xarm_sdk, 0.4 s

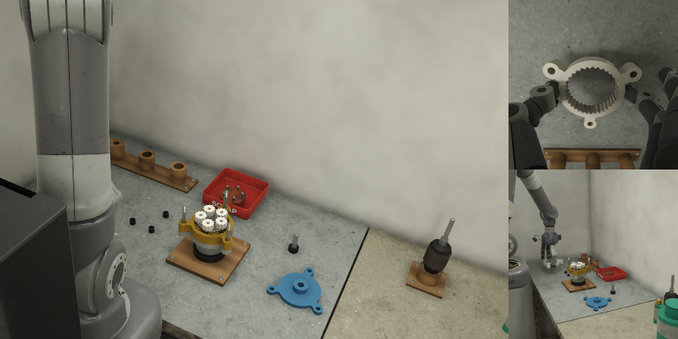R 335 221 67, 0 2 -100, 0 100 2, 86, tips 0 -58 176, 30 96 175, 0 52 178, -30 99 174. Camera -376 -415 853, 77 28 -58, 41 -90 11
arm.set_servo_cartesian([334.7, 221.0, 66.8, 178.8, -0.1, 179.8])
arm.set_gripper_position(480)
arm.move_thumb(0.0, -57.5, 175.7)
arm.move_index(30.3, 95.8, 175.3)
arm.move_middle(0.0, 51.7, 178.1)
arm.move_ring(-30.3, 99.4, 174.4)

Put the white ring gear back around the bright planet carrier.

arm.set_servo_cartesian([343.3, 185.9, 127.1, 178.9, -0.2, 179.8])
arm.set_gripper_position(396)
arm.move_thumb(0.0, -40.2, 174.8)
arm.move_index(30.3, 94.5, 176.1)
arm.move_middle(0.0, 28.0, 175.0)
arm.move_ring(-30.3, 95.2, 175.5)
